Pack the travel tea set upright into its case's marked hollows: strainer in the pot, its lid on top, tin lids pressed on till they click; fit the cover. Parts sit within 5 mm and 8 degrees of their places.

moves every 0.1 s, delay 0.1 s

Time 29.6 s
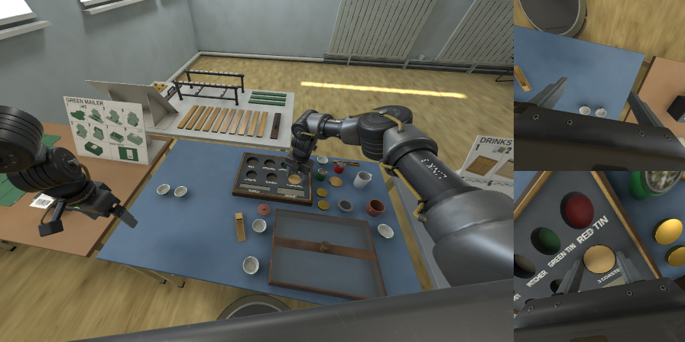C550 R543666379500600499583500444066e573567335 L400621307500600500402500521110e356524275

hold
hold
R500496500
R501490500
R507482497501501500508
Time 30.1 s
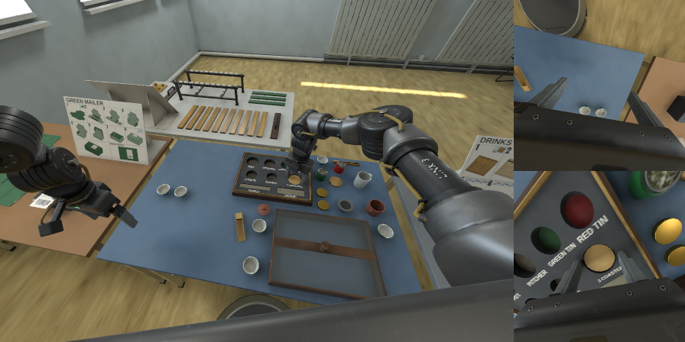C550 R543663379500600499582500443066e574566335 L400621307500600500402500521110e356524275

R517477492500503500500
R529475487500505500500
R540477481500506500500
R547480478500507500500e556482484
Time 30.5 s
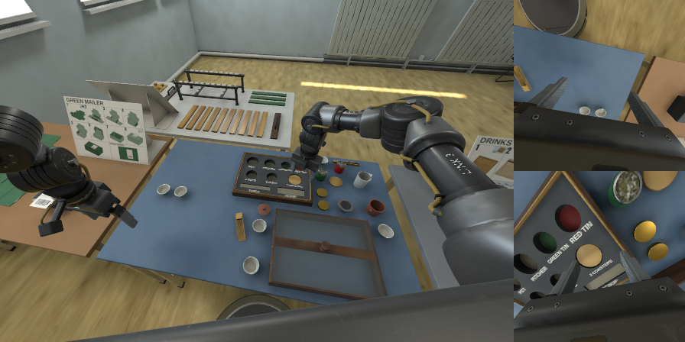C550 R553655374500600500579500439074e589559333 L400621307500600500402500521110e356524275

R550484476499508500500e555484482
R550486476499508500500e552487478 Le500500499
R551488475499508500500e550491475
R551489476500508500500e548492474
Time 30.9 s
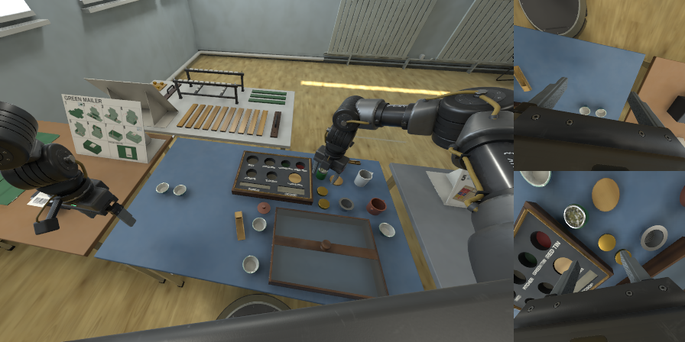C550 R572648365500600500572500431074e610553325 L400620307500600500402500521110e356524274

R552495474499509500500e545496471
R551495475499509500500e542496469
R551495476500508500500e539496467
R551498475500508500500
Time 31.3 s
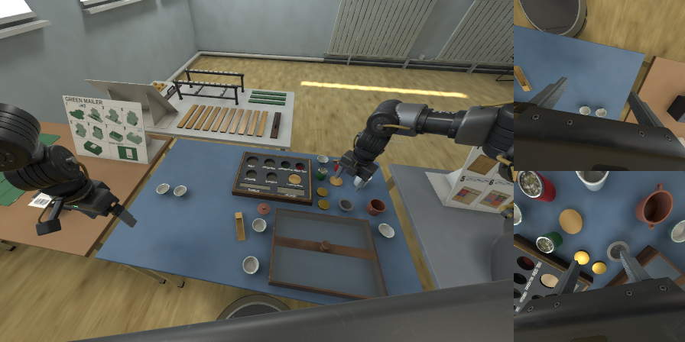C550 R592645355500600500564500423074e627551312 L400619307500600500402500521110e356523274

R552499475500508500500
R551505476499508500500
R547507478500508500500
R538513481500507500500
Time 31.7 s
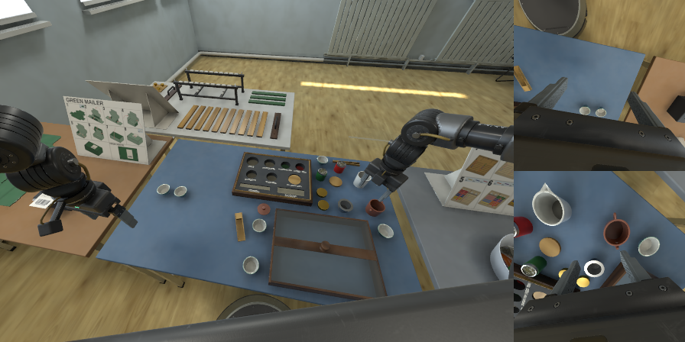C550 R612648346500600500555500416074e639553299 L400620307500600500402500521110e356524275

R527518486
R515519493500502500500
R506516498
R501510500
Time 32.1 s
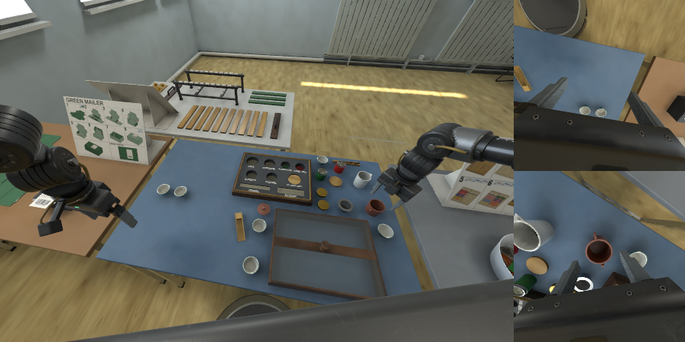C550 R619655342499600500551500414074e642556294 L400620307500600500402500521110e356524275

hold
hold
hold
R500500500
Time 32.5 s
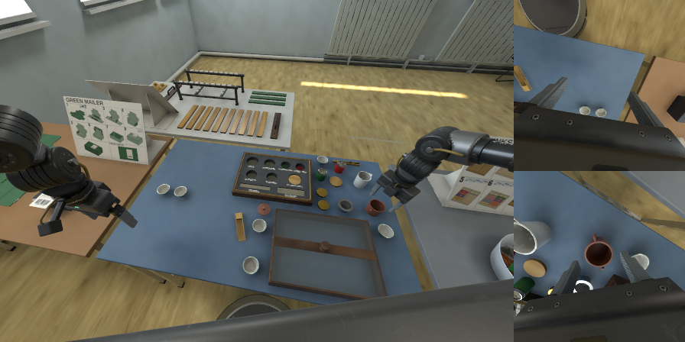C550 R620656342500600500551500414074e642556294 L400620307500600500402500521110e356524275

R500501500
R500504500
R499508500
R499513500
R498517500
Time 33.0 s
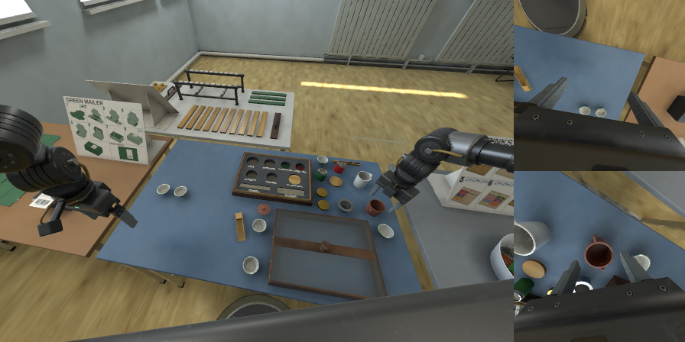C550 R619658342499600500551500414074e641558295 L400620307500600500402500521110e356524275

R499517500
R500514500e496504506
R500510500
R500506500500500500500
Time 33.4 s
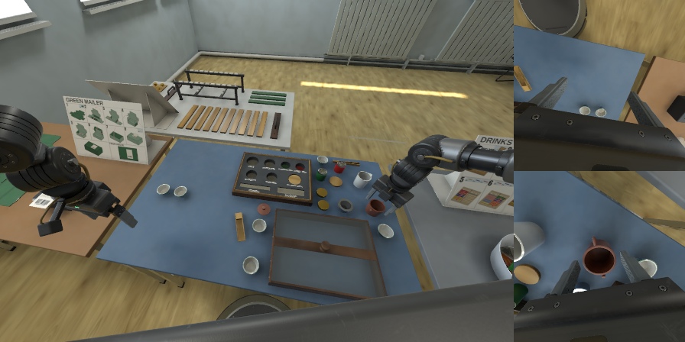C550 R619664342500600500551500414074e640559297 L400620307500600500402500521110e356524274

hold
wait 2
R500500500500500500480
hold
hold
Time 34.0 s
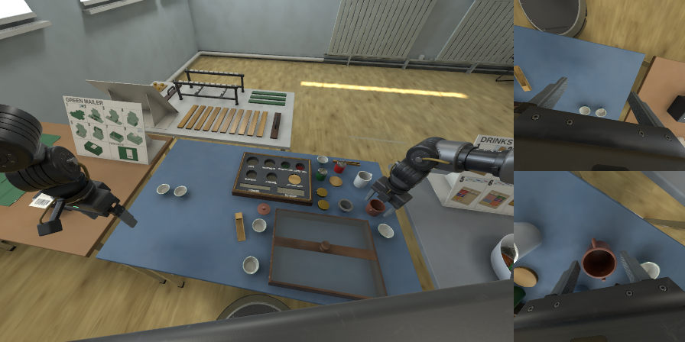C550 R619665342500600499551500414074e640560297 L400620307500600500402500521110e356524274

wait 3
R500500500500500500494
hold
hold
R500493500
R500485500
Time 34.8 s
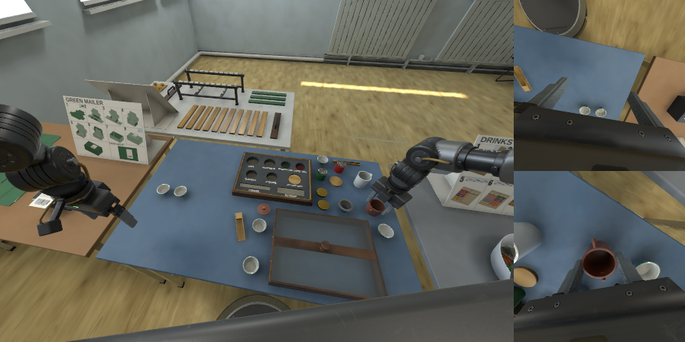C550 R619664342500600499551500414058e640559297 L400620307500600500402500521110e356524274

R500473500
R499465500
R500463500
R499467500
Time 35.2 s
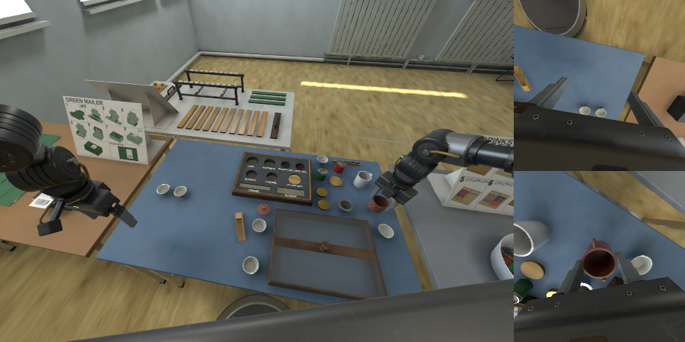C550 R619654342499600500551500414058e642554294 L400620307500600500402500521110e356524274

R500477499
R500485500
R500493500
hold
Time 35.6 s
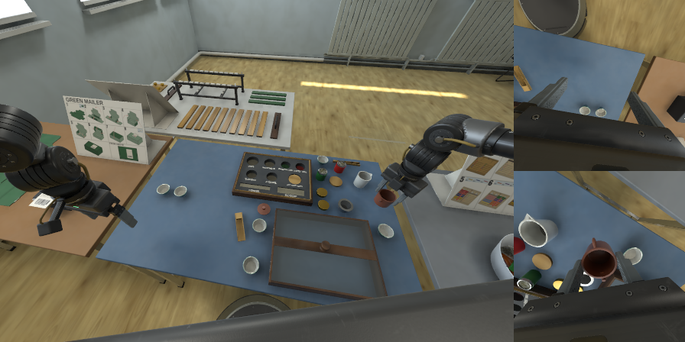C550 R619646342500600500551500414058e643552293 L400620307500600500402500521110e356524274

hold
B501500500
B508500498
B521500495
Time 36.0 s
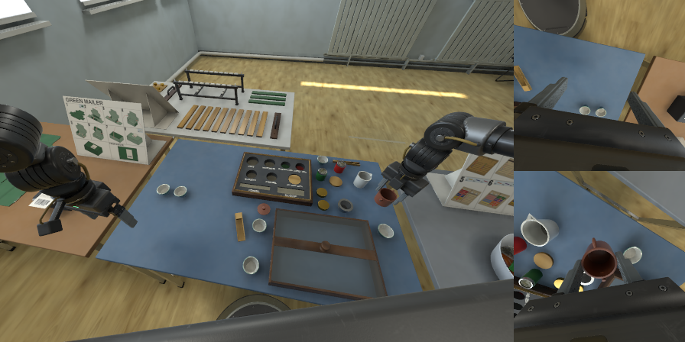C549 R619645343500600500551500414058e643552294 L400620307500600501402500521110e356524275

B536500493
B548500493
B556500491
B560500489
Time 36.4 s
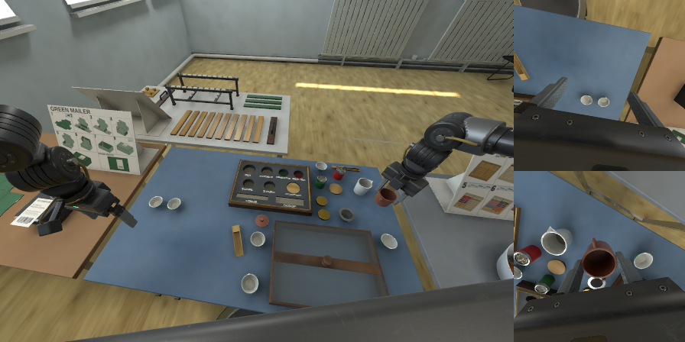C550 R619646342499600499551500414058e643552293 L400620307500600500402500521110e356524274

B558500488
B552500488
B542500489
B529500492
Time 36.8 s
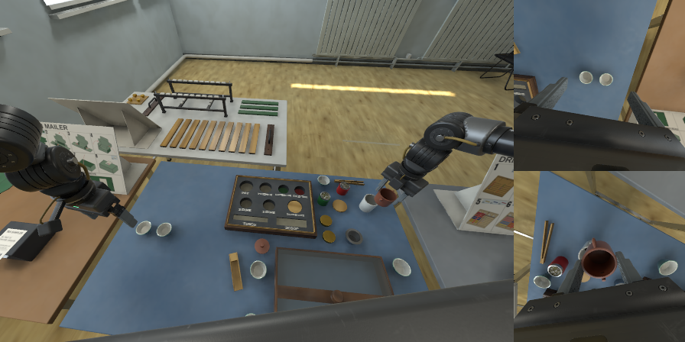C550 R619646342500600499551499414058e643552291 L400620307500600500402500521110e356524271

B513500497
hold
hold
hold
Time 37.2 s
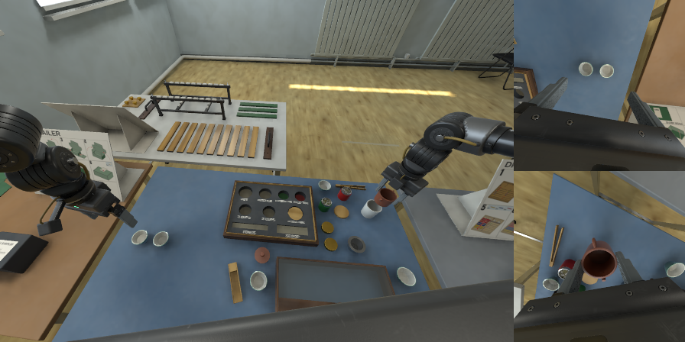C549 R619645343500600500551500414058e643552293 L400620307500600500402500521110e356524275

hold
hold
hold
hold
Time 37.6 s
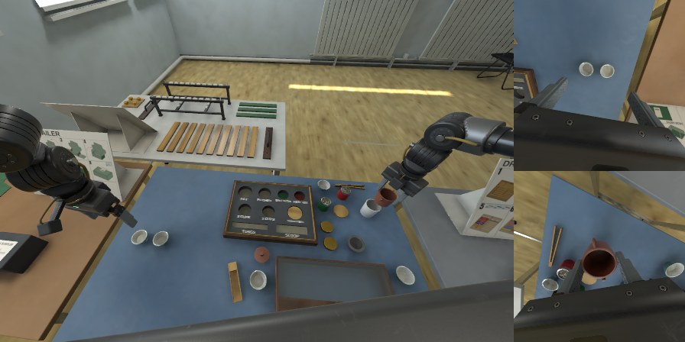C550 R619646342499600499551500414058e643552292 L400620307500600500402500521110e356524274

hold
hold
hold
R494500502500496500500
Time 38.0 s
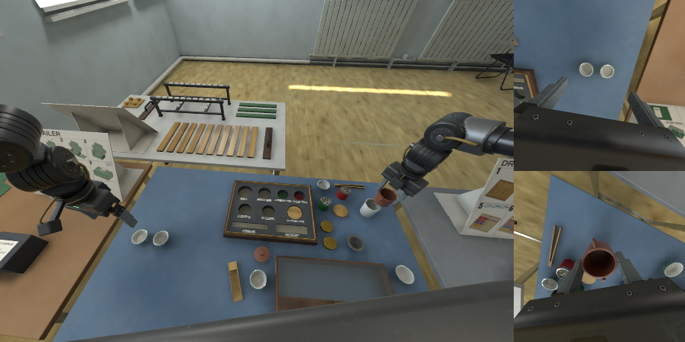C550 R619645342500600499551500414058e643552293 L400620307500600500402500521110e356524274

R485499502500492500500
R470497503500484500500
R458496505500478500500
R447496508500472500500
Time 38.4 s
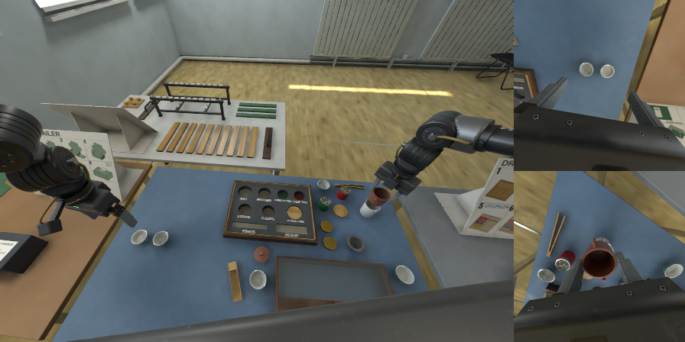C550 R609645344500600500567500426058e640552298 L400620307500600500402500521110e356524275

R442497509500469500500
R440497509500467500500e468496535
R439496509500467500500e465495536
R439496509500467500500e459494536
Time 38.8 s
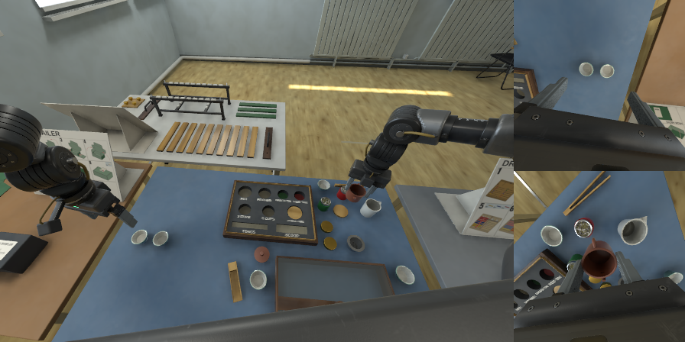C550 R586643347500600499592499461058e628550311 L400620307500600500402500521110e356524274

R438497508500467500500e457494535
R439498508500467501500
R439498509500467501500
R439499509500467500500
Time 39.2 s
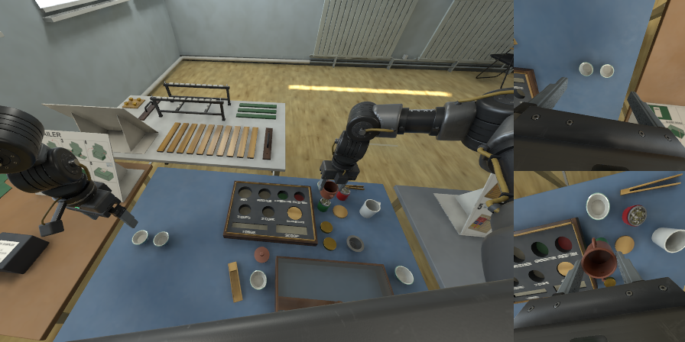C550 R562644351500600499600500505058e610550324 L400621307500600500402500521110e356524275

R439498509500467500500
R439498509500467500500
R439499508500468500500
R440500508501468500500e441497514
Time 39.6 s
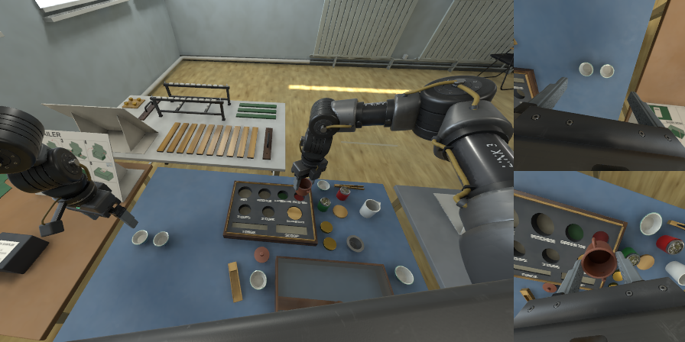C550 R538643354501600499588500548058e588549333 L400621307500600500402500521110e356524275

R439501509501467501500e442494511
R439501509500467501500
R439501509500467500500
R441505508500468500500
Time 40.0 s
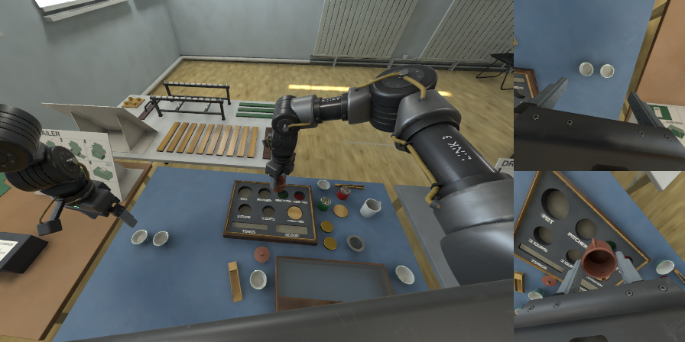C550 R514644358501600499558500582058e564547337 L400620307500600500402500521110e356524275

R441506509501468500500
R446508508501471501500
R452511506501474501500
R465515505501480500500
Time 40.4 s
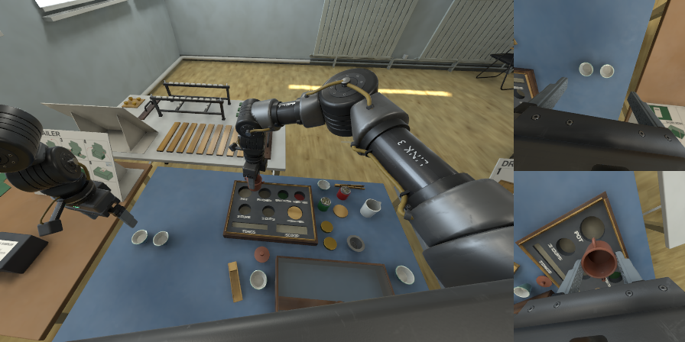C550 R493647361500600500521500598058e541550334 L400620307500600500402500521110e356524274

R477518503501487500500
R489517502500494500500
R497514501
R501508501
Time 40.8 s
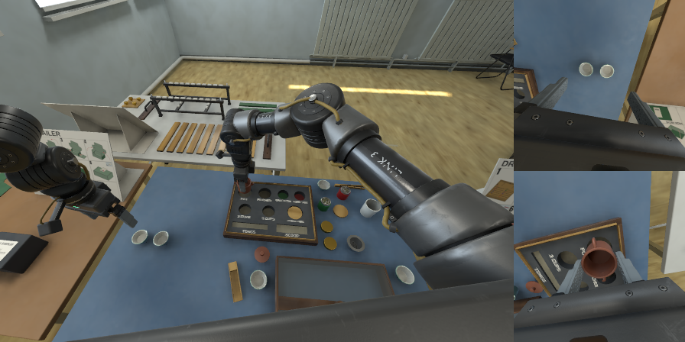C550 R486653362501600500509500600058e532555331 L400620307500600500402500521110e356524274

hold
hold
hold
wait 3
R501503499
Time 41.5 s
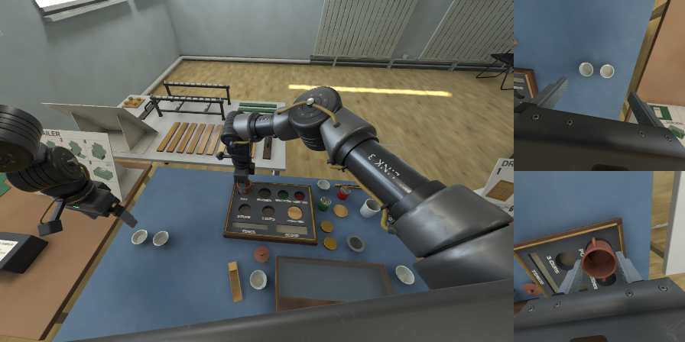C550 R486654362501600500510500600058e531556331 L400620307500600500402500521110e356524274

R501507498
R501513498
R500516500
R500516500
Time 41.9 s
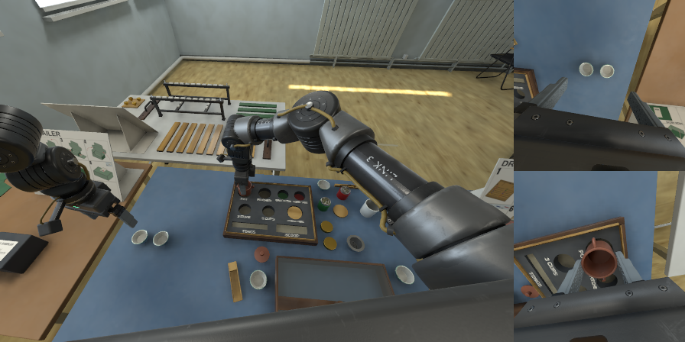C550 R487659362501600500510500600058e531559331 L400620307500600500402500521110e356524275

R501513500
R501508500
R500505500
R500503499
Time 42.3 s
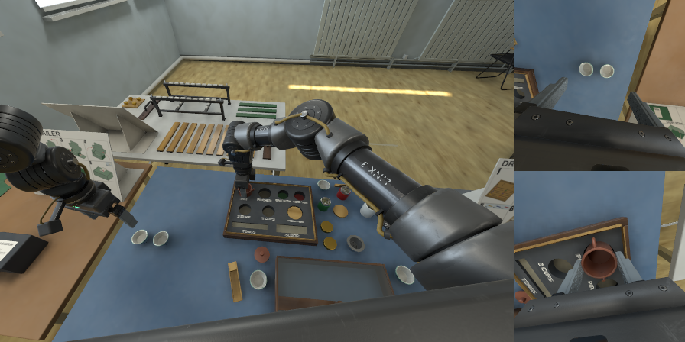C550 R487663362501600500510500600058e530562330 L400620307500600500402500521110e356524274

hold
R500500500
hold
R500499500
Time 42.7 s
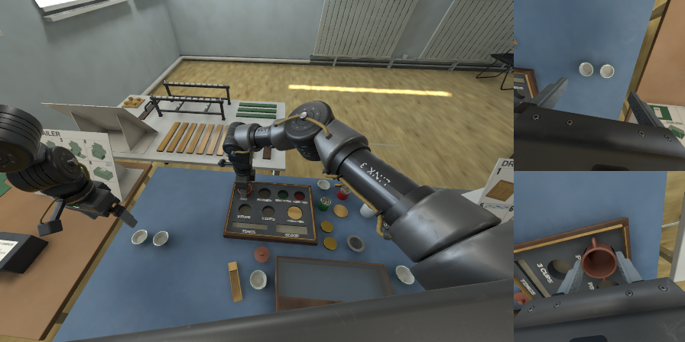C550 R487663362501600500510500600058e530562330 L400620307500600500402500521110e356524274

R500500499500500500510
R500499500500500500509
hold
hold
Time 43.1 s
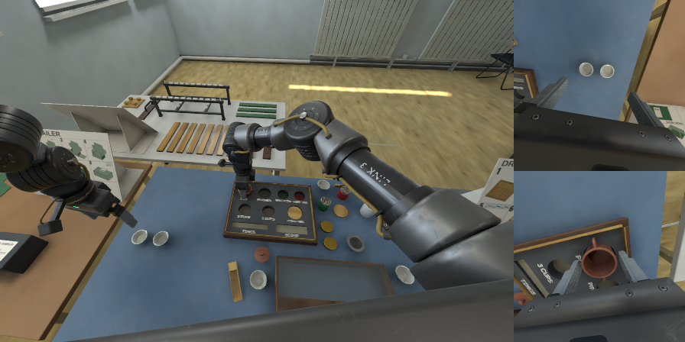C550 R487663362501600500510500600067e530562330 L400620307500600500402500521110e356524275

R500496499
R500489499
R503480500
R508474501
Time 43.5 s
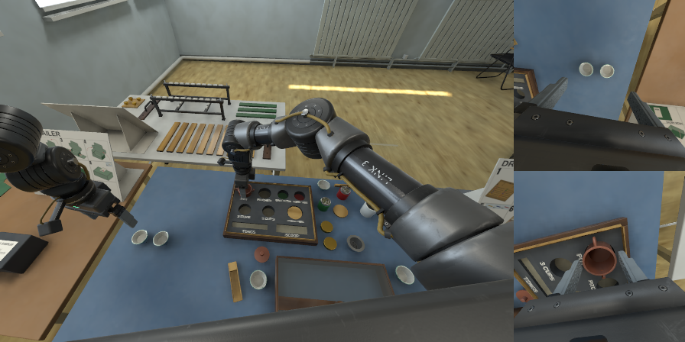C550 R487659361501600500509500600067e531559331 L400620307500600500402500521110e356524274

R521473503500502500500
R536476504500504500500
R550481505500505500500
R558485506500506501500
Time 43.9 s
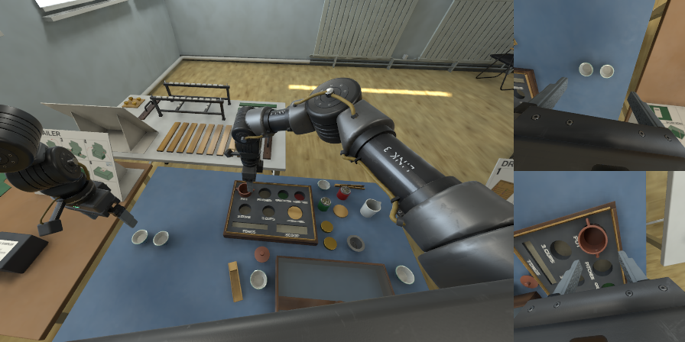C550 R499650363501600501514499599067e546550335 L400620307500600500402500521110e356524275

R561490506500506501500
R561494506499506500500
R560496506499506500500
R560498506499506500500
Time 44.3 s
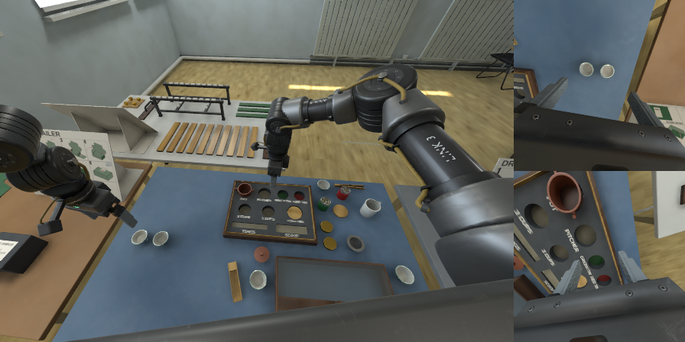C550 R523646365500600501522500598067e568547337 L400620307500600500402500521110e356524274

R561500506500506500500
R561502506500506500500
R561504506500506500500e543497490
R561506507500506500500
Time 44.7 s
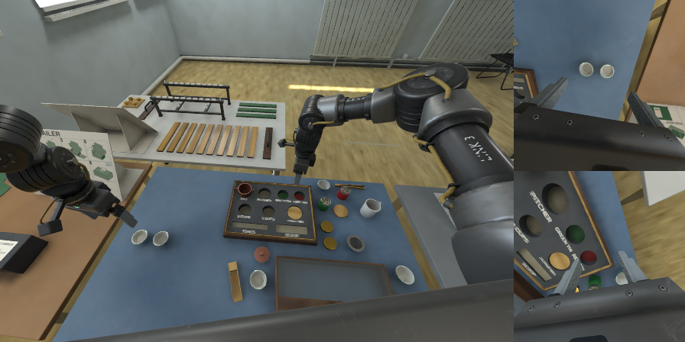C550 R546647368500600501530500596067e587545334 L400620307500600500402500521110e356524274

R559509506499505500500
R556512506499505500500
R548518505500505500500
R536523503e520521492
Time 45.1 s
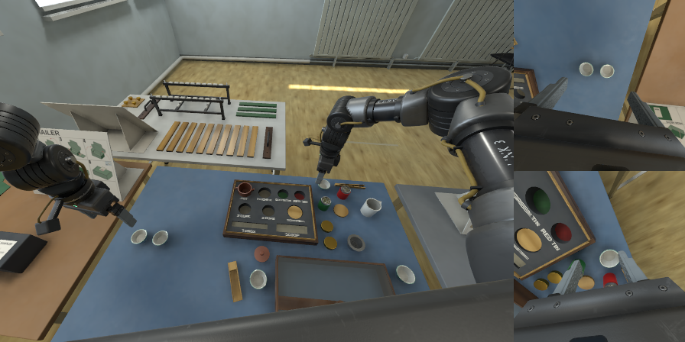C550 R568651370499600500537500593067e600547329 L400619307500600500402500521110e356523274

R521523502500502499500
R509519501500501499500
R501512501
hold
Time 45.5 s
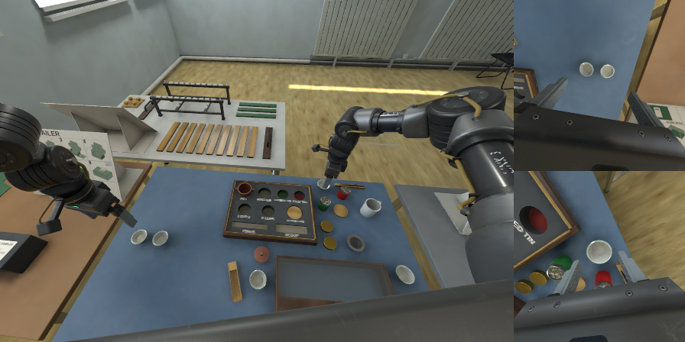C550 R574659371500600500538500592067e602554328 L400620307500600500402500521110e356524274

hold
hold
R500505500
R500510501
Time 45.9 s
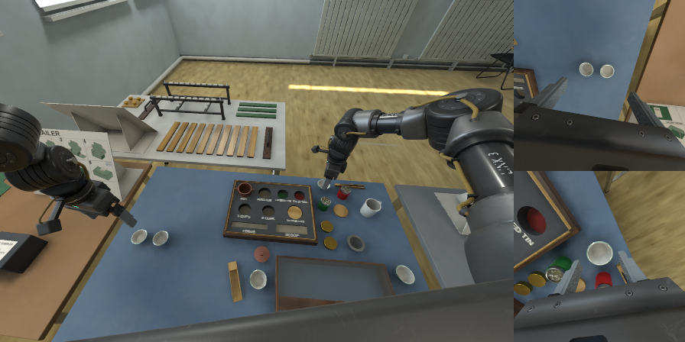C550 R574660371500600500538500592067e602555329 L400620307500600500402500521110e356524274

R499515501
R499515501
R500513500
R500508500
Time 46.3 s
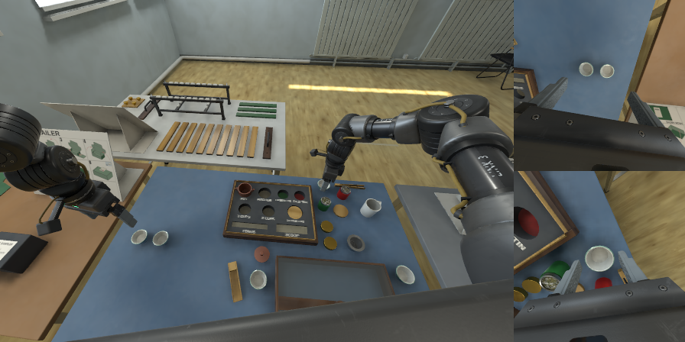C550 R574665371500600500538500592067e600559329 L400620307500600500402500521110e356524274

R500504499
R500501500
hold
R500500500500500500482
hold
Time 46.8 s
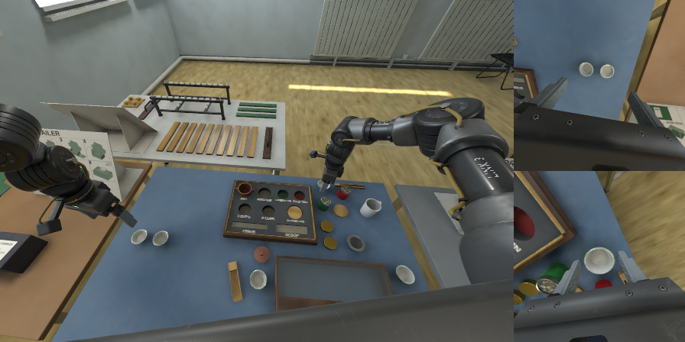C550 R574666371500600500538500592067e600560329 L400620307500600500402500521110e356524274

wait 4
R500500500500500500496
hold
hold
R500493500
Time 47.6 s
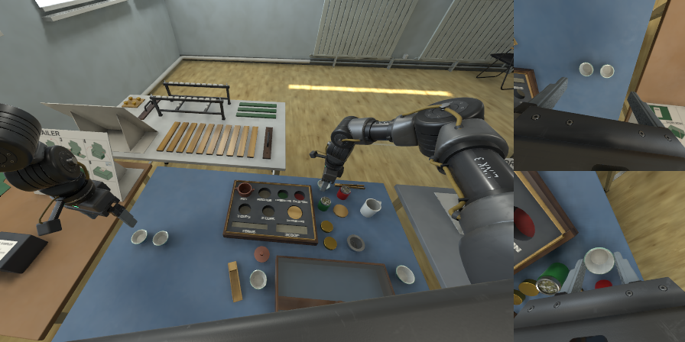C550 R574666371500600500538500592052e600560329 L400620307500600500402500521110e356524274

R499486500
R495478498
R489475493
R476473487
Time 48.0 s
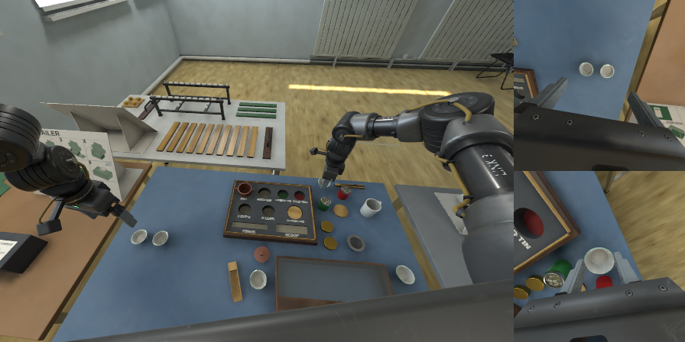C550 R572659370500600500538500592052e601555329 L400620307500600500402500521110e356524274

R463476480
R454481476
R451484474
R450487474
